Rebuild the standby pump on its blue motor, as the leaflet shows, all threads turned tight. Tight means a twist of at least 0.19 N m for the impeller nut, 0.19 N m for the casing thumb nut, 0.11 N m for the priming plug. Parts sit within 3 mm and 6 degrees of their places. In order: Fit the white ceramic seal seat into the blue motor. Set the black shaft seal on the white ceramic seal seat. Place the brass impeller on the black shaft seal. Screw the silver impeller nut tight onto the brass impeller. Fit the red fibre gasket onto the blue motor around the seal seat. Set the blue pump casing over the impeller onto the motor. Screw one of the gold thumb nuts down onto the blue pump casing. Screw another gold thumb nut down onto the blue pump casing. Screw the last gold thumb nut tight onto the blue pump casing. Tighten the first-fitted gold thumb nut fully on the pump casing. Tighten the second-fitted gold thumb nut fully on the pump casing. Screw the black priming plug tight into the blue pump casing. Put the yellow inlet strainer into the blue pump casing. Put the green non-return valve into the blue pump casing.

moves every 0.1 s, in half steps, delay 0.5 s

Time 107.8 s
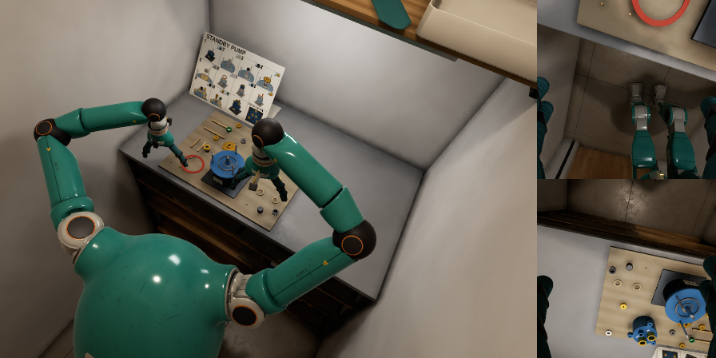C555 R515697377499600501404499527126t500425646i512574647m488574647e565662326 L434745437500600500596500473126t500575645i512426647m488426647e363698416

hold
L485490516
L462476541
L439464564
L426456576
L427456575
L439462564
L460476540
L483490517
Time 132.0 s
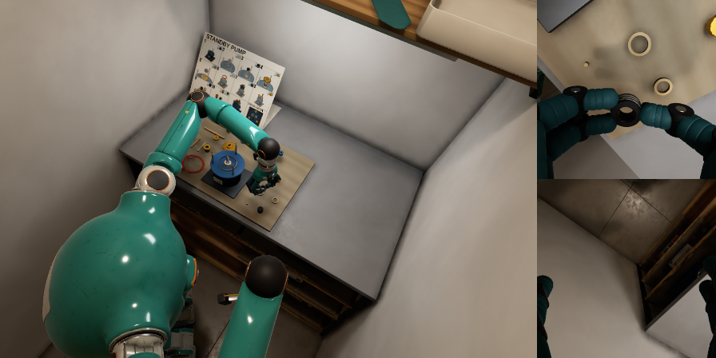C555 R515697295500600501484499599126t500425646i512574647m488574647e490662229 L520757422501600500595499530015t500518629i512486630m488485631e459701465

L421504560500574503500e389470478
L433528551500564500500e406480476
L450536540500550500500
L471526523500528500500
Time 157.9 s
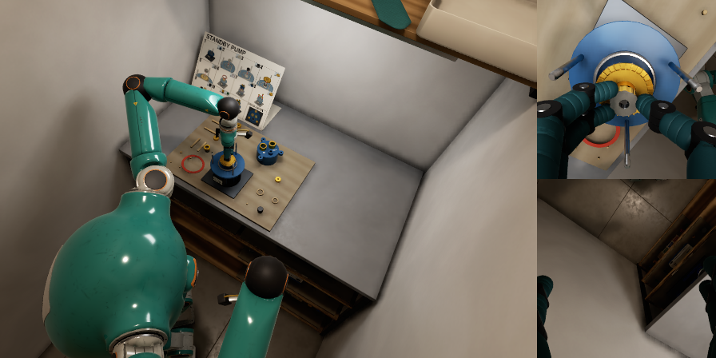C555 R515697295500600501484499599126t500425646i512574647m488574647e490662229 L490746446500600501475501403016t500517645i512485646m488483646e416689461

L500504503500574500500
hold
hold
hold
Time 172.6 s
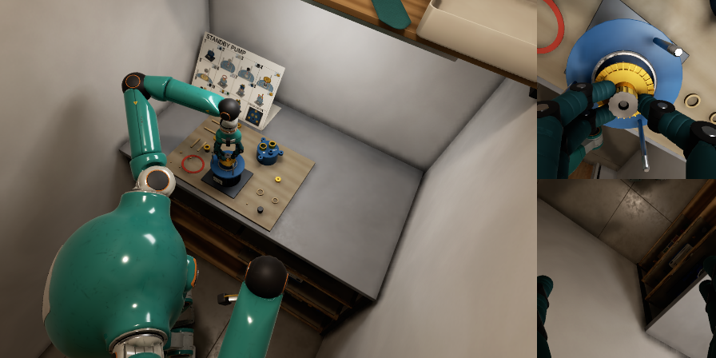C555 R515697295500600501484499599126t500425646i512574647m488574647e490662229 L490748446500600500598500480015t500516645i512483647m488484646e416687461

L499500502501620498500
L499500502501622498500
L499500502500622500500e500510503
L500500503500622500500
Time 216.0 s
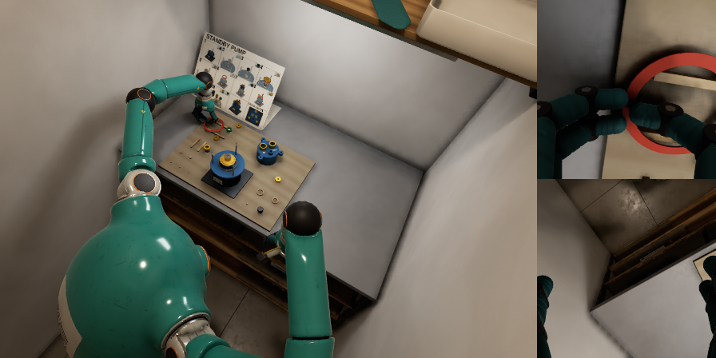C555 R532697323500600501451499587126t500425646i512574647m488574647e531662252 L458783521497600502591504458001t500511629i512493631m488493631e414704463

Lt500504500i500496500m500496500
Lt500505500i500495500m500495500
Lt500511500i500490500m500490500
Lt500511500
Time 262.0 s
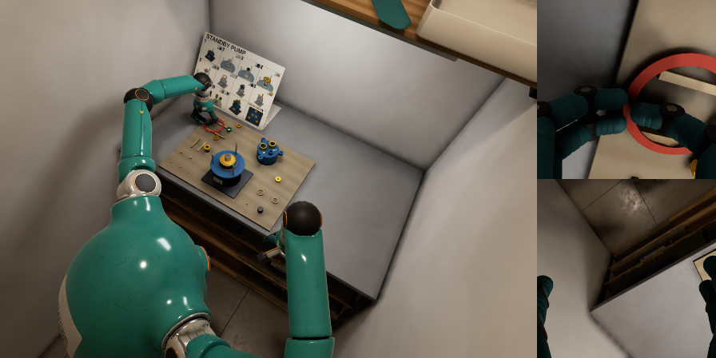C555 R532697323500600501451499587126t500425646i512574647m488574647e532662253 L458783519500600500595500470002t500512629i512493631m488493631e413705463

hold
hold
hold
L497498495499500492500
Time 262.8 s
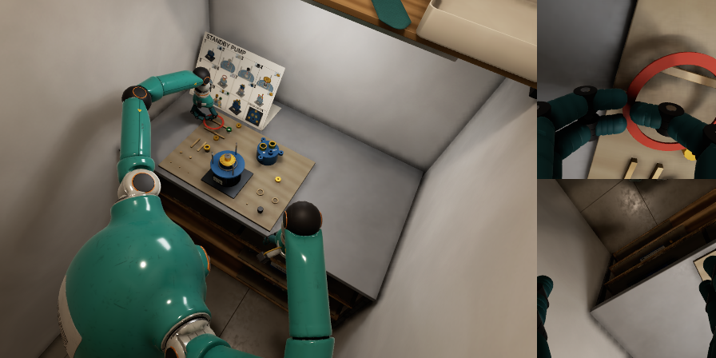C555 R532697323500600501451499587126t500425646i512574647m488574647e532662252 L458777520500600500595500470001t500511630i512492631m488493631e412702462

hold
L497510500500500497500
L497518500
L498520499
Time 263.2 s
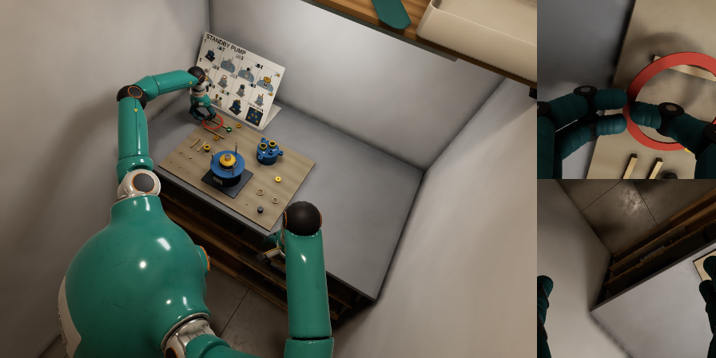C555 R532697323500600501451499587126t500425646i512574647m488574647e531662252 L457776519507600499595493470001t500511630i512492631m488493631e409701461

L501520498
L500518500
L500514500
L502508501
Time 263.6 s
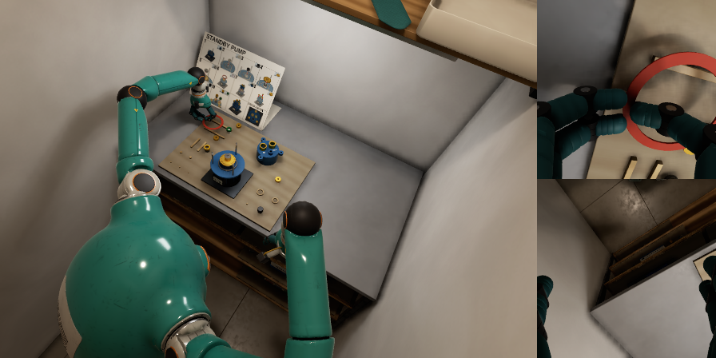C555 R532697323500600501451499587126t500425646i512574647m488574647e531662252 L457778519508600499595492470001t500511630i512492631m488493631e408701461

hold
L500500500
Lt500496497m500502499
Lt500497498i500503499
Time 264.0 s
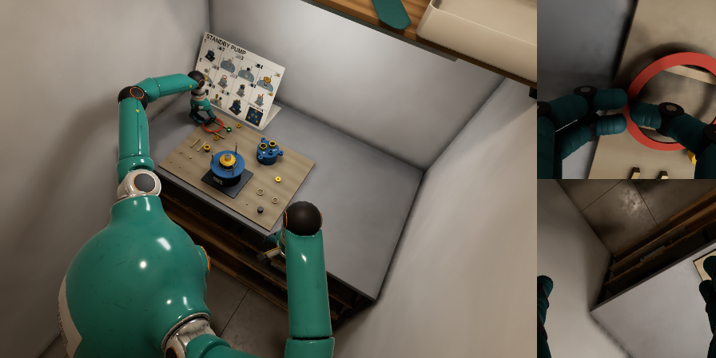C555 R532697323500600501451499587126t500425646i512574647m488574647e531662252 L457782519508600499595492470001t500511630i512492630m488493631e409702462

Lt500499500i500501500m500501500
Lt500501500i500499500m500499500
Lt500503500i500498500m500498500
Lt500504500i500496500m500496500
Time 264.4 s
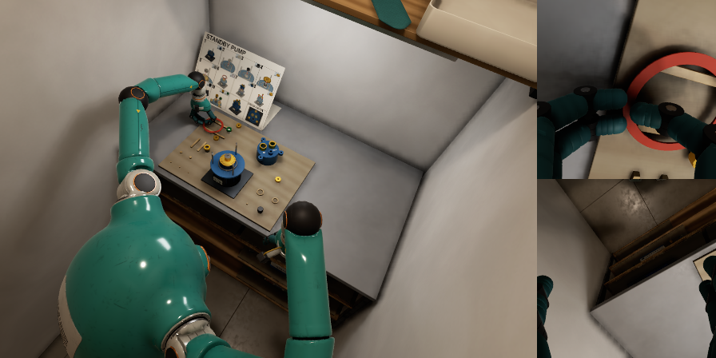C555 R532697323500600501451499587126t500425646i512574647m488574647e531662252 L457782519508600499595492470001t500511630i512492631m488493631e409702462

Lt500506500i500493500m500492500
Lt500507500i500490500m500490500
Li500492500
Lm500495500
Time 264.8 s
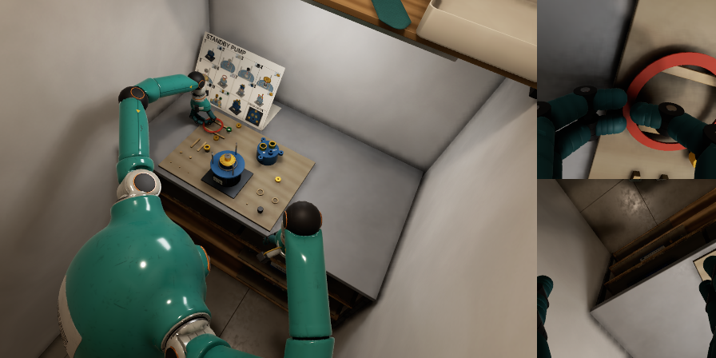C555 R532697323500600501451499587126t500425646i512574647m488574647e531662252 L457782519508600499595492470003t500512630i512492631m488492631e409702462

hold
hold
hold
hold
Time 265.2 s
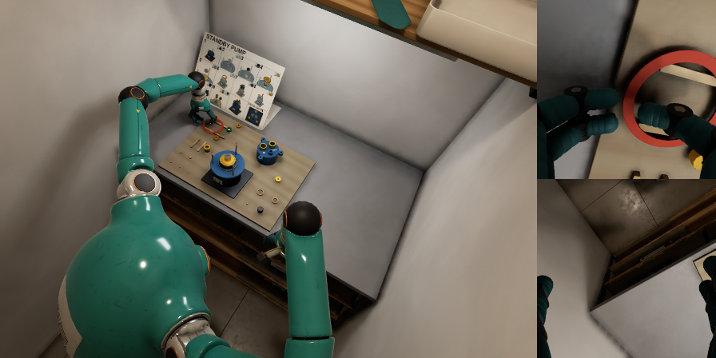C555 R532697323500600501451499587126t500425646i512574647m488574647e531662252 L457782519508600499595492470019t500519630i512483631m488483631e409702462

L500490500
L500480500
L500472500
L500472500
L500482500
hold
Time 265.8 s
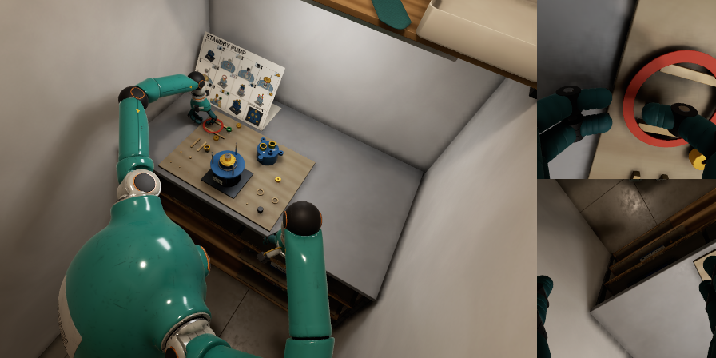C555 R532697323500600501451499587126t500425646i512574647m488574647e531662252 L457782519508600499595492470022t500521630i512481631m488481631e409702462

hold
hold
Lt500506506i500494506m500493506
Lt500522515i500477515m500477515
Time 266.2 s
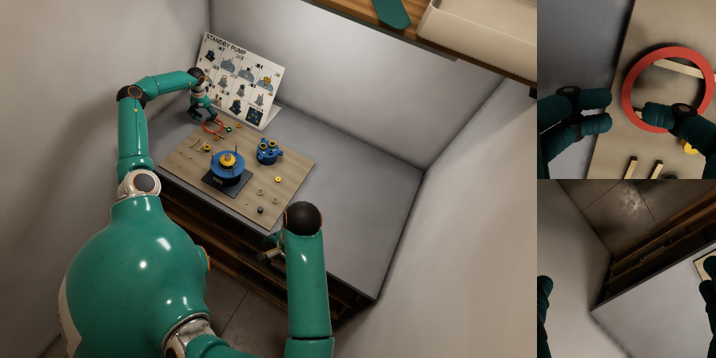C555 R532697323500600501451499587126t500425646i512574647m488574647e531662252 L457777519508600499595492470022t500521630i512481631m488481631e408701461

Lt500538517i500458517m500457517
Lt500543510i500453509m500453509
Lt500533502
Lt500519498i500483498
Lm500495499
Lm500498499
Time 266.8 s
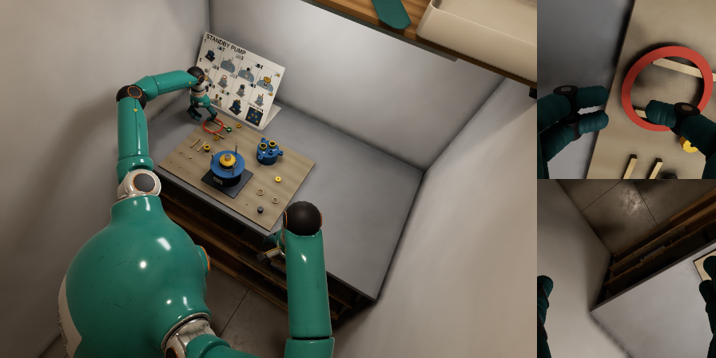C555 R532697323500600501451499587126t500425646i512574647m488574647e531662252 L457777519508600499595492470048t500533641i512468642m488468642e408701461

L500498500500494500500t500497500i500504500m500503500
L510492498497464503500t500489500i500512500m500511500
L521484493495430506500t500489500m500511500
L526482493495412506500t500491499i500510499m500509499
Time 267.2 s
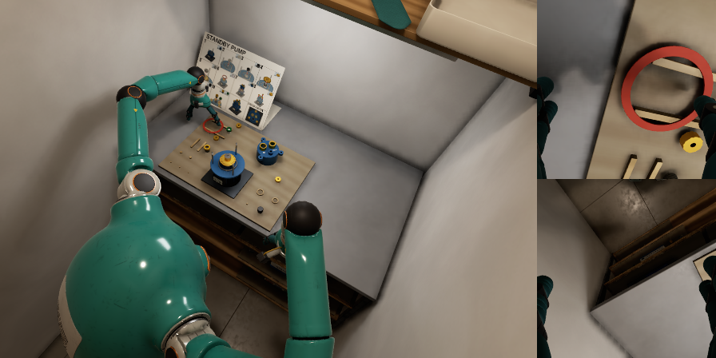C555 R532697323500600501451499587126t500425646i512574647m488574647e531662252 L457777519508600499595492470126t500573646i512427647m488428647e408701461

L526482493495410506500t500500501i500499500m500499500
L526482493495410506500t500503499i500501499m500501499
L526482493497410507500t500500499i500502500m500502500
L525482492498410506500t500497499
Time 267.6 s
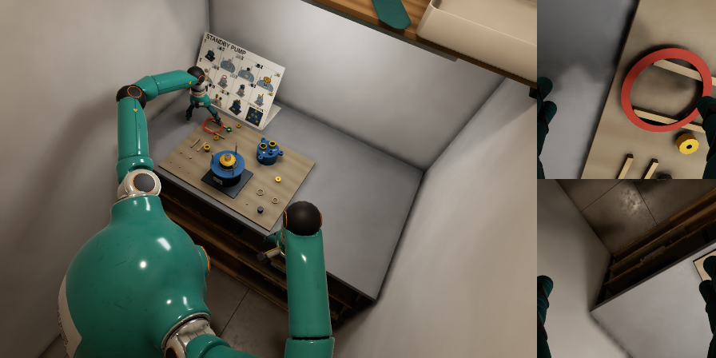C555 R532697323500600501451499587126t500425646i512574647m488574647e531662252 L458775518507600499599493488116t500567647i512434647m488434647e409701461

L523484493498416506500t500498500i500501500m500501500
L515490497499446504500t500495501i500504501m500504501e517494501
L506498499500480503500t500499500i500501500m500501500
Lt500496501i500504501m500504501
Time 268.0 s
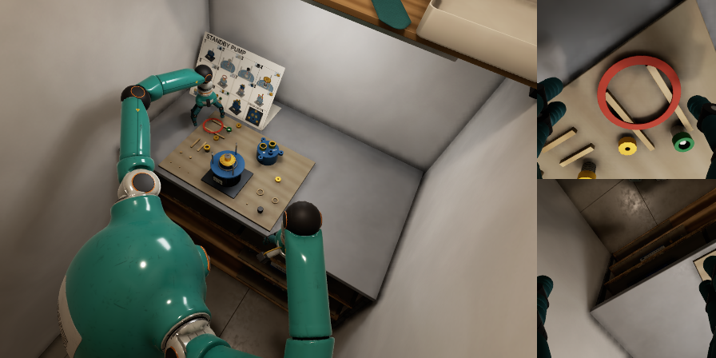C555 R532697323500600501451499587126t500425646i512574647m488574647e531662252 L464771517503600499585498552110t500565646i512438647m488438647e413701462

L498500499500500500500t500502499i500499499m500499499
Lt500500499
L500500500t500501499
Lt500502500i500496500m500496500
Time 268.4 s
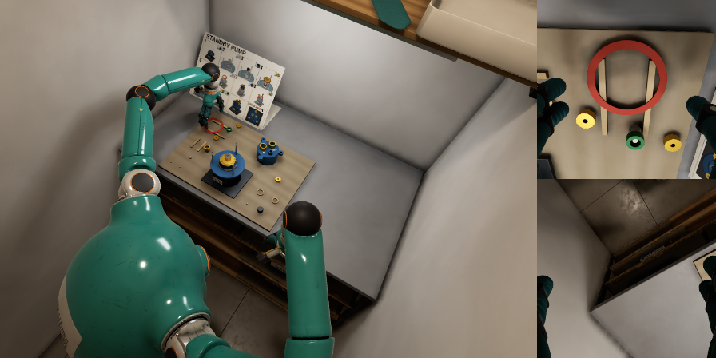C555 R532697323500600501451499587126t500425646i512574647m488574647e531662252 L468769515499600499551501586102t500561646i512441647m488441647e416700463

Lt500504501i500492501m500492501
Lt500508501i500492501m500492501
Lt500513500i500490500m500490500
Li500495500m500495500
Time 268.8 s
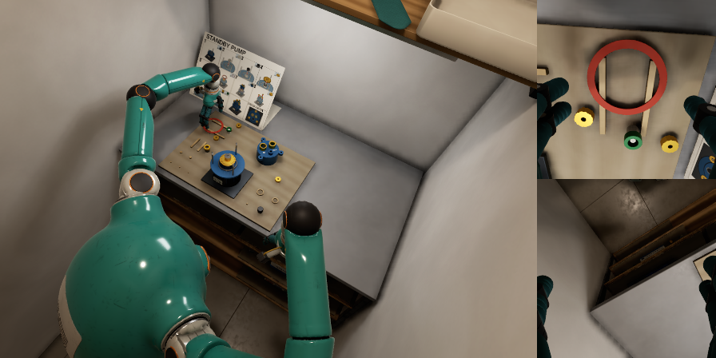C555 R532697323500600501451499587126t500425646i512574647m488574647e531662252 L468769515500600499550501586102t500561645i512441646m488441646e416700463

Li500495500m500495500
Li500497500m500497500
hold
L499500502500502500500t500495500i500504500m500504500
L495502503500520500500t500487500i500512500m500512500
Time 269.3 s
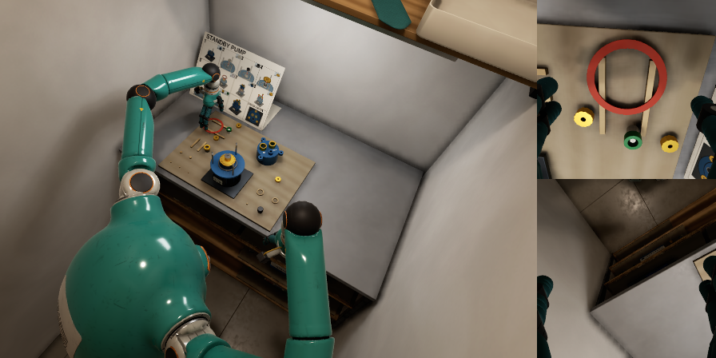C555 R532697323500600501451499587126t500425646i512574647m488574647e531662252 L468769515500600499550501586120t500569646i512432647m488432647e416700463

L492502504500538500500
L491502505501544498500t500490499i500510499m500510499
L489502507501546498500t500493499i500510499m500510499
L491502505500546500500t500494500i500511500m500511500
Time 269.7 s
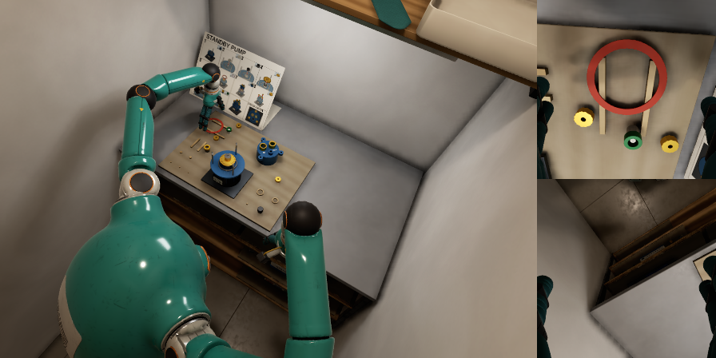C555 R532697323500600501451499587126t500425646i512574647m488574647e531662252 L468769515499600499551501586126t500574646i512427647m488427647e416700463

L491502505500546500500t500495500i500512500m500512500
L491504505500546500500t500494500i500512498m500512498
L489504507501546498500t500493500i500512494m500512494
L491502505501546498500t500492500i500513488m500513488
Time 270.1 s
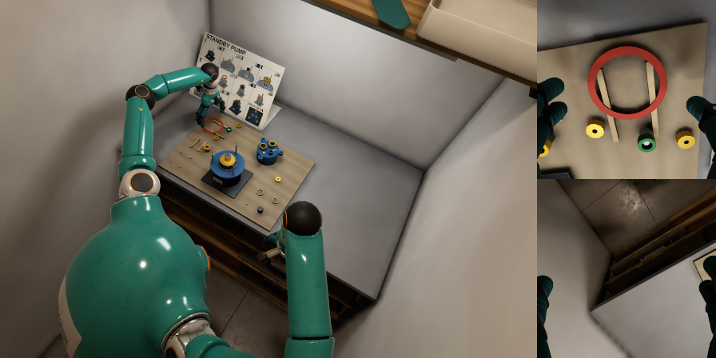C555 R532697323500600501451499587126t500425646i512574647m488574647e531662252 L466769517500600500575500567101t500560645i512442647m488442647e415701462

L491502505500546500500t500491499i500513486m500513486
L491504505500548500500t500491496i500511490m500511490
L491504505500548500500t500491492i500510495m500510495
L489502507501546498500t500490488i500509498m500509498
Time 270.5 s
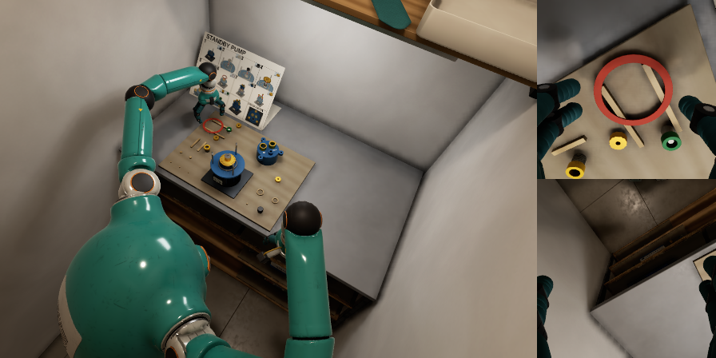C555 R532697323500600501451499587126t500425646i512574647m488574647e531662252 L464770518500600500593500537079t500553645i512457644m488457644e414701462

L489502507501546498500t500488487i500506499m500506499
L489502507500546500500t500490492i500505500m500505500
L491502505500546500500t500492496i500505500m500505500
L491504505500546500500t500494499
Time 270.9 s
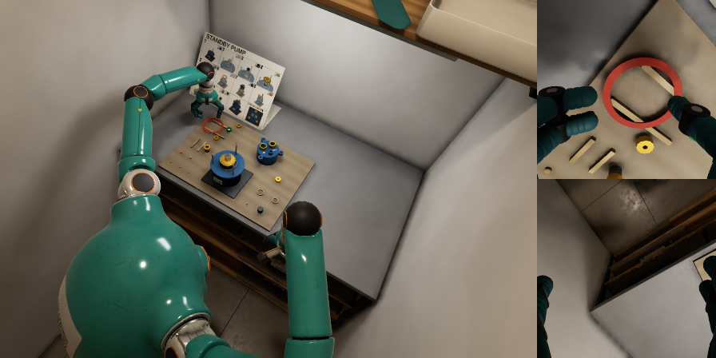C555 R532697323500600501451499587126t500425646i512574647m488574647e531662252 L462771519500600500600500503053t500542642i512472631m488472631e414701462

L491504505501542498500t500495500m500503500
L495502503501526498500t500495500i500499500m500499500
Lt500497499i500501499m500501499
Lt500497500i500501500m500501500
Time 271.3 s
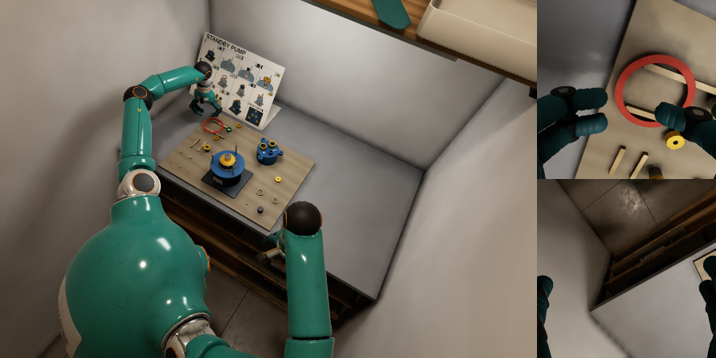C555 R532697323500600501451499587126t500425646i512574647m488574647e531662252 L459771520500600500595500469033t500529630i512479631m488479631e413702462

Lt500499500i500501500
L500504500t500497501
L498520499t500498500i500501500m500501500
L498540499t500496498i500503499m500503499
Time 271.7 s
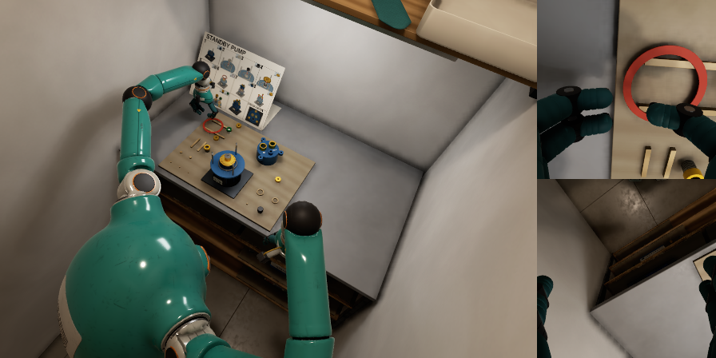C555 R532697323500600501451499587126t500425646i512574647m488574647e531662252 L458772521501600500587499450025t500523629i512481630m488481630e412702462

L498546499t500499500i500500501m500499500
L500540500t500499500i500499500m500499500
L500532500t500500501e510504503
L500524500
L503512500
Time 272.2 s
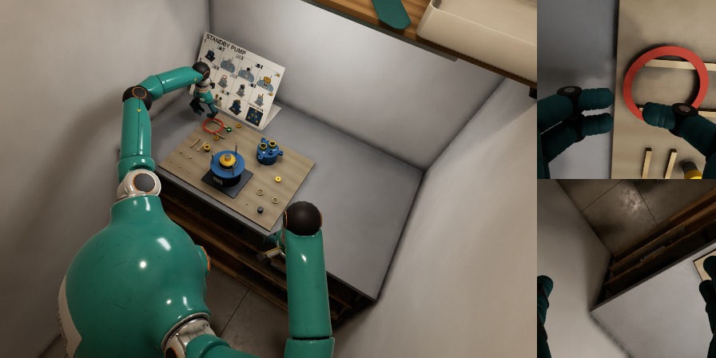C555 R532697323500600501451499587126t500425646i512574647m488574647e531662252 L458774521500600500587500451021t500520630i512482630m488482630e412703462

L500504500
hold
Lt500495500i500504500m500504500
hold
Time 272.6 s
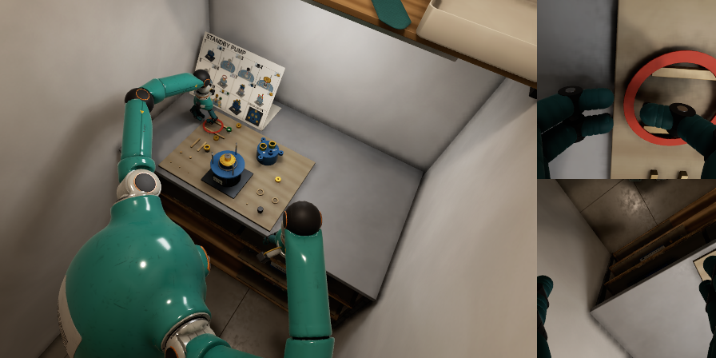C555 R532697323500600501451499587126t500425646i512574647m488574647e532663253 L458783521500600500587500451020t500519629i512482630m488482630e414704463

Lt500495500i500505500m500505500
Lt500497500i500505500m500505500
Lt500497500i500505500m500505500
Lt500497500i500505500m500505500
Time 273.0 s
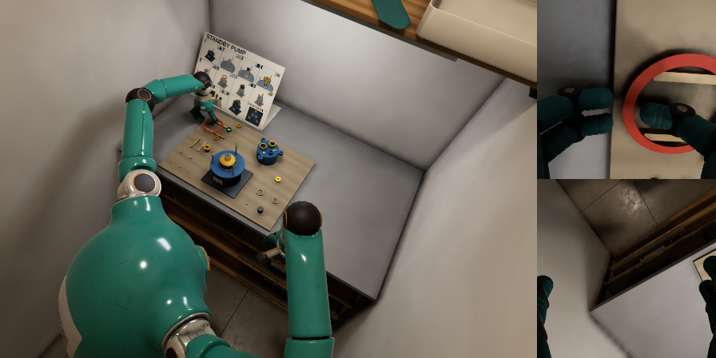C555 R532697323500600501451499587126t500425646i512574647m488574647e532662253 L458783521501600500587499451019t500518630i512482630m488482630e414705463

Lt500497500i500505500m500505500
Lt500496500i500505500m500505500
Lt500496500i500505500m500505500
Lt500500499i500501499m500501499
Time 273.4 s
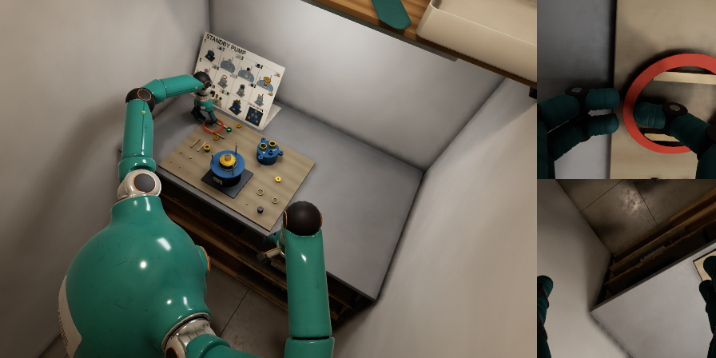C555 R532697323500600501451499587126t500425646i512574647m488574647e532662253 L458783521501600500587500451008t500513630i512488630m488488630e414705463

Lt500498497i500502497m500502497
Lm500502497
L500500500t500496498i500503498m500503498
L500492500t500497499i500503499m500503499
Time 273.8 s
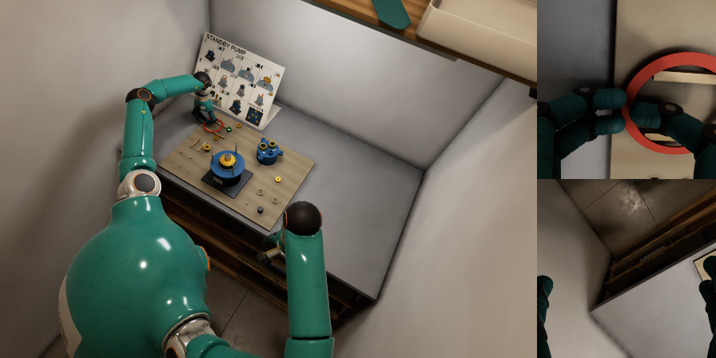C555 R532697323500600501451499587126t500425646i512574647m488574647e532662253 L458783521501600500587500451001t500510630i512492632m488492631e414705463

L500484500
L500472500
L500466500
L500476500
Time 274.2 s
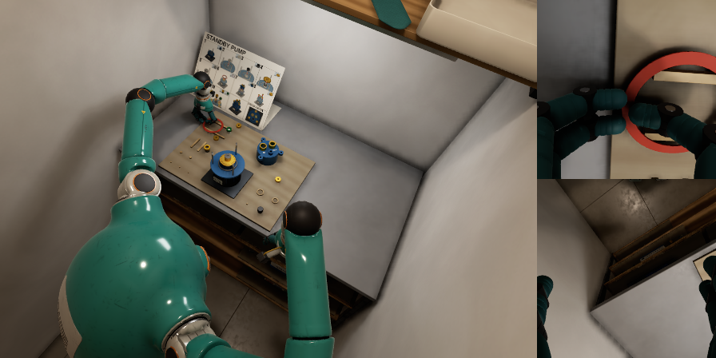C555 R532697323500600501451499587126t500425646i512574647m488574647e532662253 L458783521501600500587500451001t500510629i512492630m488493630e414705463

L500492500
hold
L500500500
L500500500498502499500
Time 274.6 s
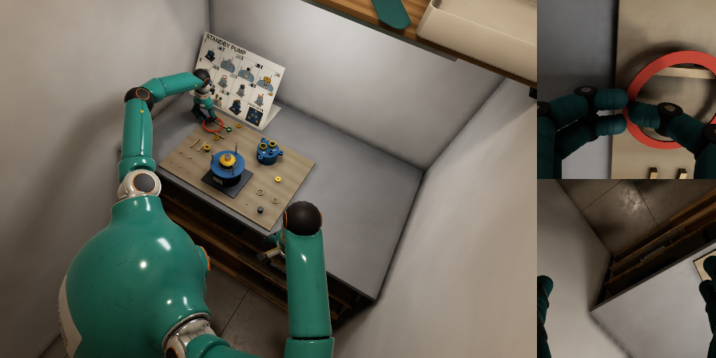C555 R532697323500600501451499587126t500425646i512574647m488574647e532662253 L458778521501600500587500451000t500510629i512493630m488493630e413703463

L501498498493502489500
L501496498489500478500
L499496502491498482500
hold
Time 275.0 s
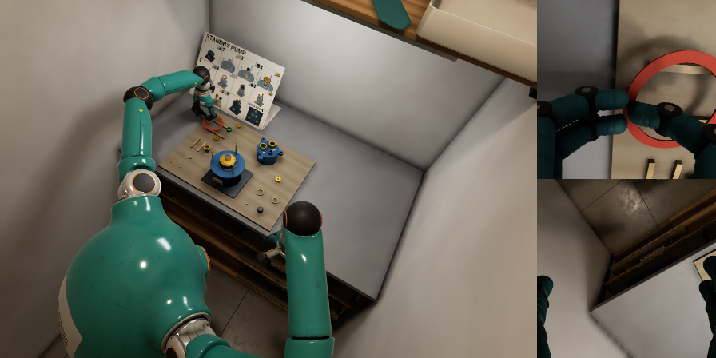C555 R532697323500600501451499587126t500425646i512574647m488574647e532662253 L458777521501600500587500451000t500510629i512493630m488494630e413703462

hold
hold
L498510499498500496500
L497520497496500492500
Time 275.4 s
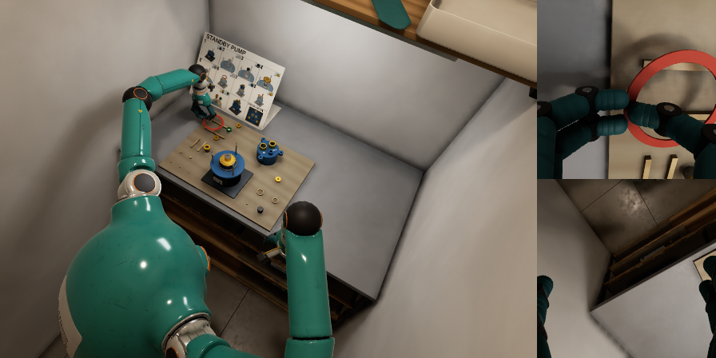C555 R532697323500600501451499587126t500425646i512574647m488574647e532662253 L458776521511599494586488451000t500510629i512494630m488494630e412703462

L497522500498500493500
L499520502
L500518500
L500514500
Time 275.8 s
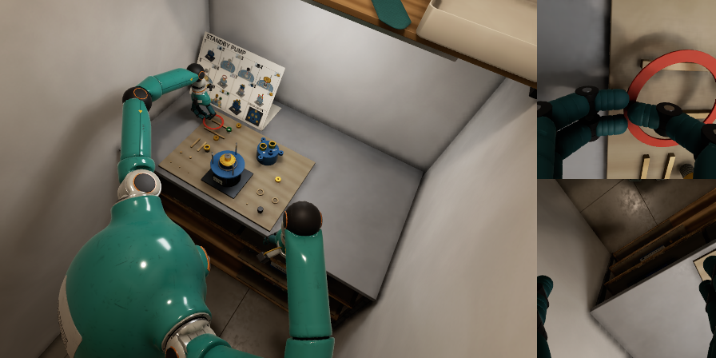C555 R532697323500600501451499587126t500425646i512574647m488574647e532662253 L458777521512599494586487451000t500510629i512494630m488494630e412703462

L500508500
hold
hold
hold
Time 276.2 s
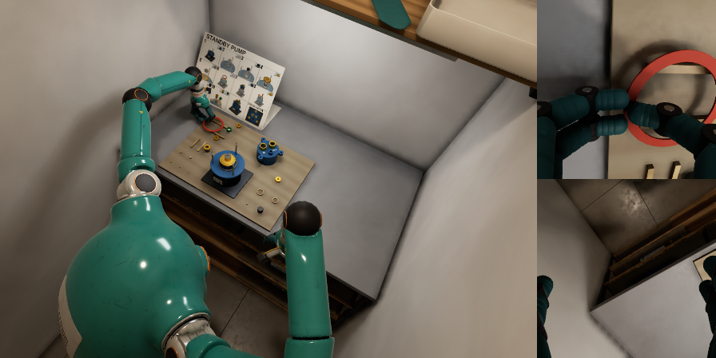C555 R532697323500600501451499587126t500425646i512574647m488574647e532662253 L458782520515599492585483451000t500510629i512494630m488494630e412705463

Lt500498499i500501500m500501500
Lt500503499i500495500m500495500
Lt500509502i500489501m500489501
Lt500510501i500488501m500488501
Lt500509501
Lt500507499m500495500
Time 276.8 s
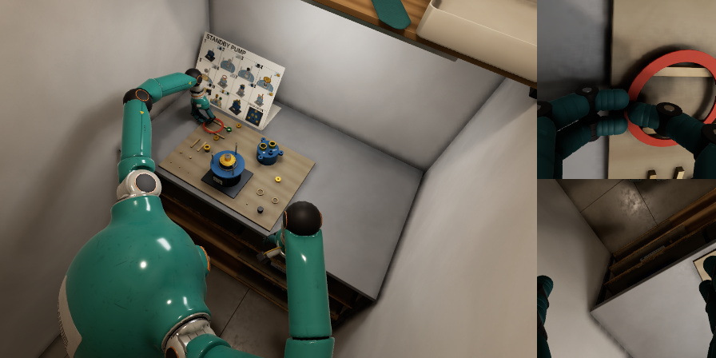C555 R532697323500600501451499587126t500425646i512574647m488574647e532662253 L458783520515599492586483451000t500510629i512494630m488494630e412705463

hold
hold
hold
hold
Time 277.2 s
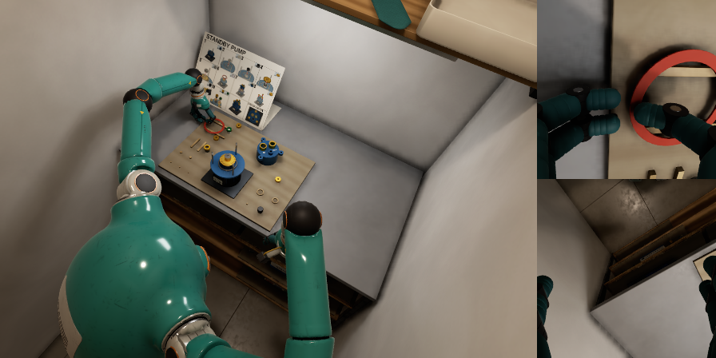C555 R532697323500600501451499587126t500425646i512574647m488574647e532662253 L458783520515599492586483451017t500518630i512484631m488484631e412705463

L500494500t500499501
L500486500
L500476500t500498501
L498472499t500498500
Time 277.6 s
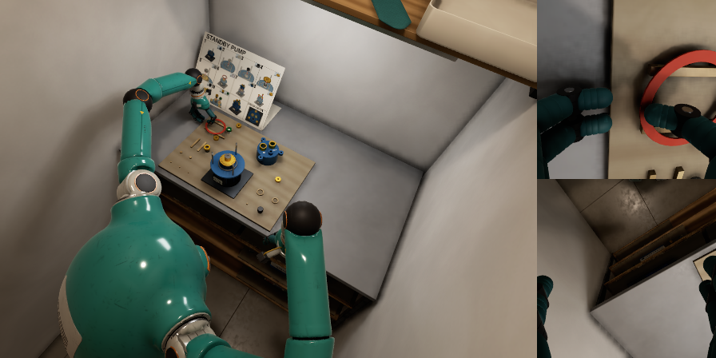C555 R532697323500600501451499587126t500425646i512574647m488574647e532662253 L458783520515599492586483451025t500523629i512481631m488481631e412705463

L498476499t500498500
L500488500
Lt500498500
Lt500499499
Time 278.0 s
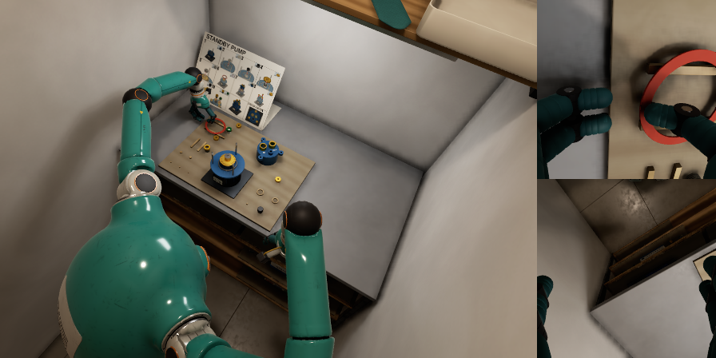C555 R532697323500600501451499587126t500425646i512574647m488574647e532662253 L458780521515599492586483451024t500522630i512481631m488481631e411704462

Lt500499499
Lt500501501i500499501m500499501
Lt500509508i500491507m500492507
Lt500527517i500473516m500473516
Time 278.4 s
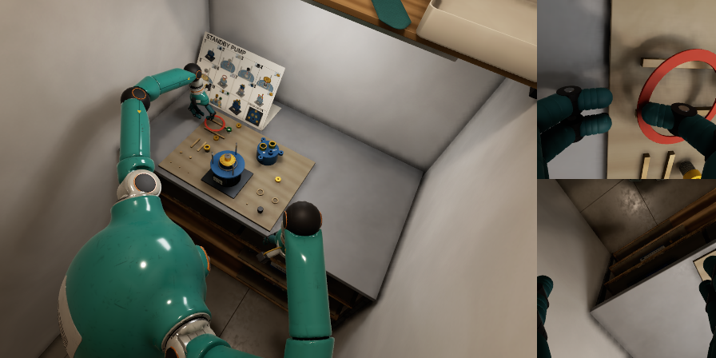C555 R532697323500600501451499587126t500425646i512574647m488574647e532662253 L458777521515599492586483451022t500520630i512481631m488481631e411703462

Lt500543516i500458516m500458516
Lt500544508i500455508m500455508
Lt500528501
Lt500516498i500485498m500485498
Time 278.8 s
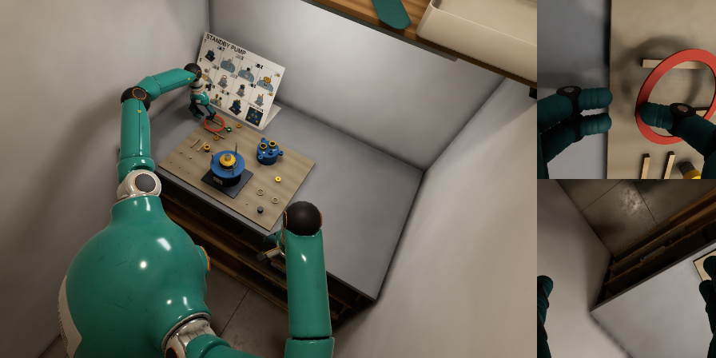C555 R532697323500600501451499587126t500425646i512574647m488574647e532662253 L458777521515599492586483451025t500521632i512479633m488479633e411703462

Lt500506498
Li500498499
L504498498503514500500t500495499i500505499m500506499
L512490492510552500500t500488500i500512500m500512500
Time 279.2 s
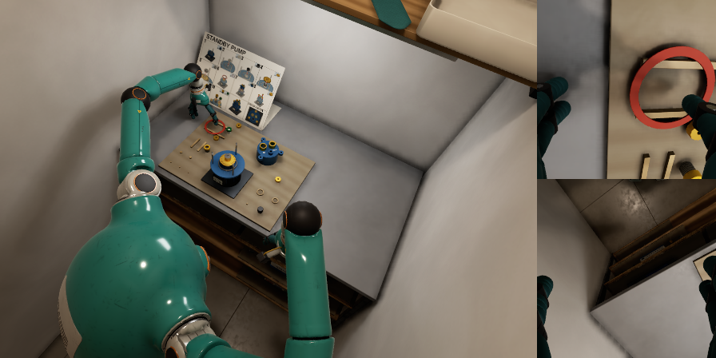C555 R532697323500600501451499587126t500425646i512574647m488574647e532662253 L458777521515599492586483451120t500569647i512431648m488431648e411703462

L520484488516588503500t500488500i500511500m500511500
L523482488517602504500t500497500i500499500m500499500
L524482486517604504500t500498501i500501501m500502501
L523482488516604505500t500501500i500504500m500504500
